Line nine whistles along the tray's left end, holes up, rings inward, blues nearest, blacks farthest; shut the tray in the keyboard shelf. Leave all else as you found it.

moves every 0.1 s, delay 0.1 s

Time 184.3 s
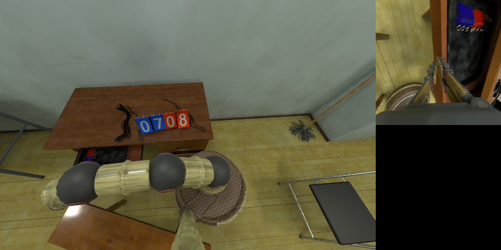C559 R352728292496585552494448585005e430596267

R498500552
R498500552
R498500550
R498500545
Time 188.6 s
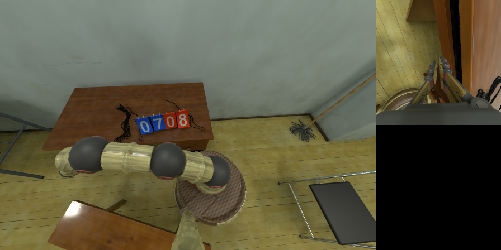C559 R350724319496586551520450584005e431594281

R501491495494541523540
R502491495494543523540
R502491495494544522540
R501491495494545521540
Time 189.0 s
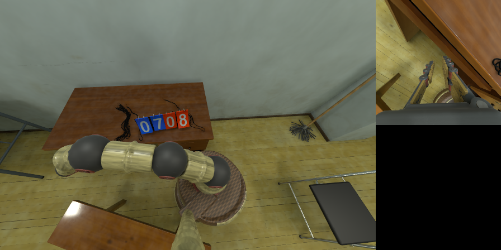C559 R350721317497589546577473558032e433591282

R502492496494545521540
R502491495495545520540
R502491495495545520540
R501491495495545519540
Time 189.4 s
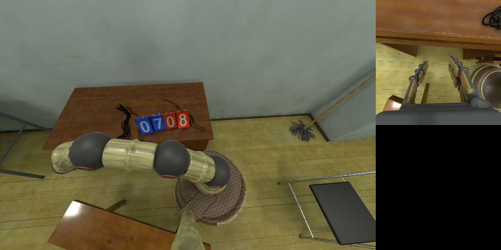C559 R350718315498592540600501501068e434589283

R501491496495545518540
R501491496495546517540
R502492496495546517540
R502491495495546516537
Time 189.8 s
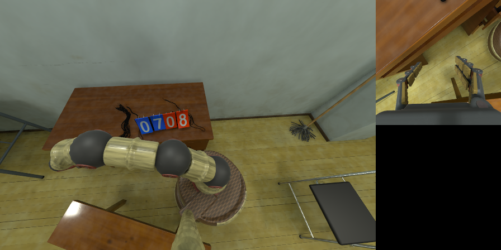C559 R350716313499594534578522441104e436587284

R502491495494546516500
R502491495494546515500
R502491496495547514500
R501490495495547513500
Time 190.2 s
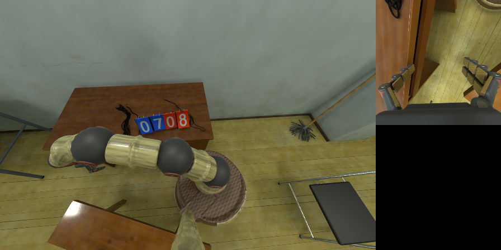C559 R351713311498596528529527408132e437586285

R502492495495547512500
R502492495495547512500
R502492496495547511500
R502491496495547510500
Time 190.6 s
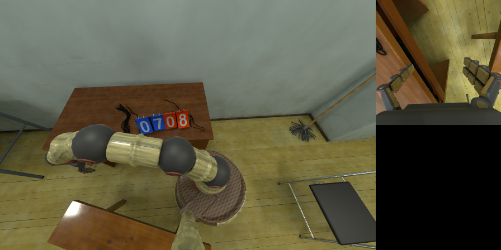C559 R351710309498598521454518413132e439583286

R502491495495548509500
R501491495496548509500
R501491495496548509500
R501491495495548508500
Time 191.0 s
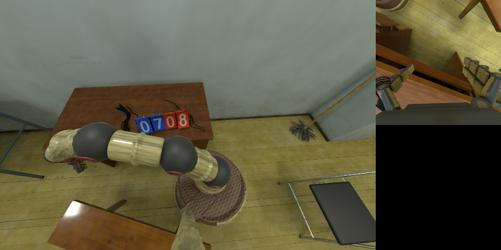C559 R351708308498599516408505461132e440582287

R502491495495548507500
R502492495495548506500
R502492495496548505500
R502492495496548505500
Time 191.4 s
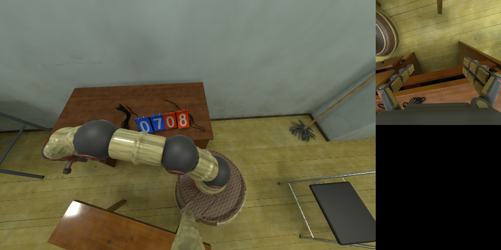C559 R351705305498599510404495528132e441581288

R502492495496548504500
R502491496496549503500
R501491496496548503500
R501492496496547502500
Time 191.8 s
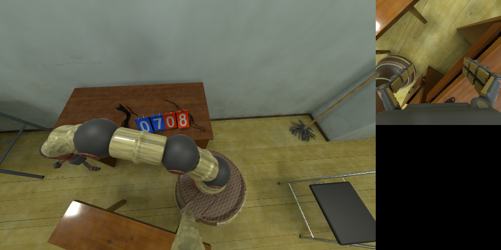C559 R351702304499600506444495582132e442579288

R502493495496544501500
R502494496497534501500
R502495498498522500500
R502496499499510500500
